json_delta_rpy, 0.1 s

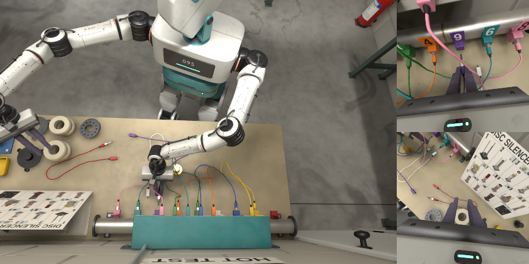R 615 -423 262, 26 34 -90, 80 -59 1, 30. L 613 40 69, 46 16 -88, 31 -95 -1, 13. Base. Camera 672 141 1214, -33 -2 -94, -32 94 9

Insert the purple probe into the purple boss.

{"left": {"position": {"x": 4.2, "y": 1.3, "z": 0.2}, "grip": 0.02}}
